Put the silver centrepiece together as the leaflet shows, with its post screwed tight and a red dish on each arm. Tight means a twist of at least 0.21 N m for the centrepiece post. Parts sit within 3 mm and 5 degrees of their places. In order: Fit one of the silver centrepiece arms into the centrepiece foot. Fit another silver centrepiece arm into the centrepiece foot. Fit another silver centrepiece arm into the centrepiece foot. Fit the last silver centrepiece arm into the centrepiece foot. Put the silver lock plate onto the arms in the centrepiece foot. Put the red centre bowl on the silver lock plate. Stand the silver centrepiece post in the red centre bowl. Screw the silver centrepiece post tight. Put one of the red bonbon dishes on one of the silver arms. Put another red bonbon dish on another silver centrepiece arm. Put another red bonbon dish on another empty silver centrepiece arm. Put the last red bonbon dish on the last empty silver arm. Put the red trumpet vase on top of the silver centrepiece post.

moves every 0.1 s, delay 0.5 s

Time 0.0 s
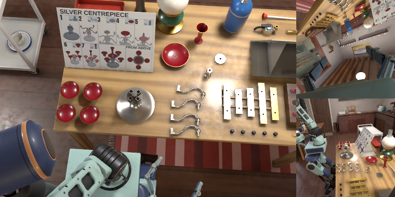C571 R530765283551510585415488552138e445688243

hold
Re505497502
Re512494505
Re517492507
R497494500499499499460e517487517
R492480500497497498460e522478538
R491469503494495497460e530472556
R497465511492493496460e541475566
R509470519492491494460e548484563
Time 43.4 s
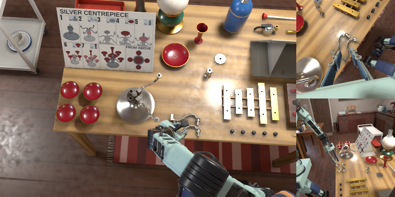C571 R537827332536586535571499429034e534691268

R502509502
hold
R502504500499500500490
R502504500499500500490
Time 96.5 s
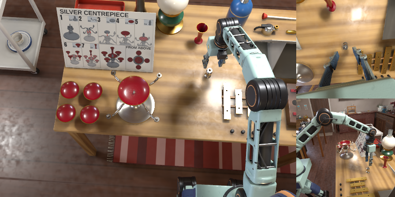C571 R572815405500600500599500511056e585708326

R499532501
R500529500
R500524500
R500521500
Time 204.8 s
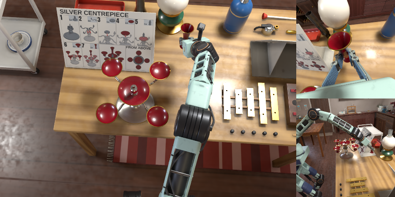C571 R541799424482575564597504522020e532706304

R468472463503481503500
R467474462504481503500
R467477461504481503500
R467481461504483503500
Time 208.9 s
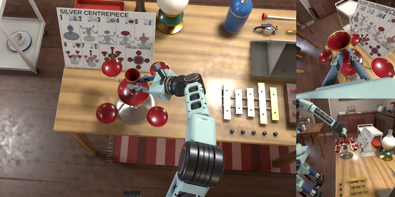C571 R489781366429563532541500591020e532683275

hold
hold
R505496498
R513488493
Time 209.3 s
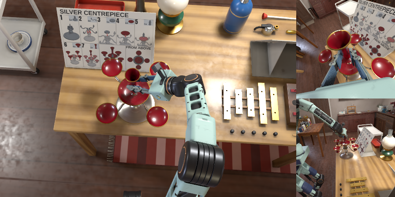C571 R489781366429563532541500591034e532683275

R522480489
R529474486
R533471485
R535469483
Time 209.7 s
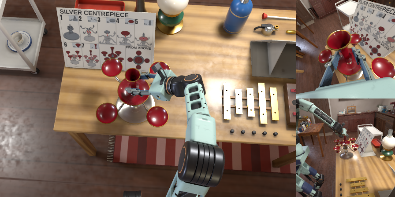C571 R489781366429563532541500591050e532683275

R534470484499500500540
R532472485
R527476487
R522480490
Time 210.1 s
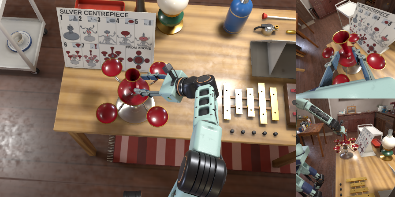C571 R499772361430563532541499591050e531680268

R516486493
R507494497
hold
hold
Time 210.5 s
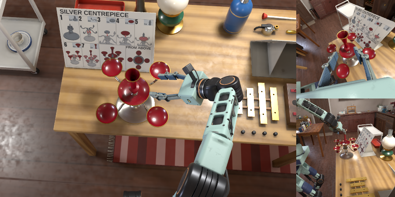C571 R513759355430563532542500591070e531677260

R500500500
hold
hold
hold
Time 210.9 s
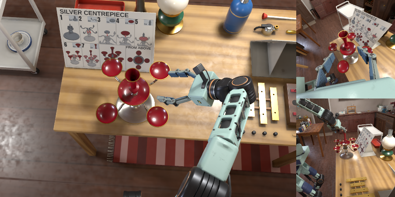C571 R519754352430563532541500591090e531677258

hold
hold
hold
hold
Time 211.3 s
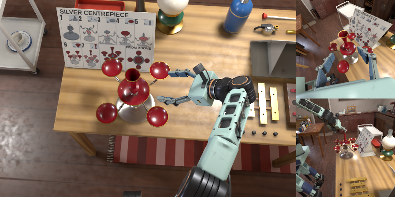C571 R519754352429563532541500591090e531677258

hold
hold
hold
hold
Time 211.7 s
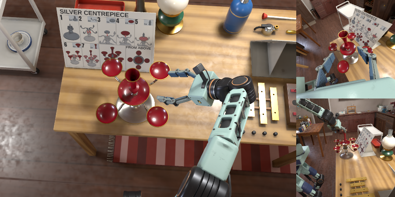C571 R519754352429563532541500591090e531677258

done
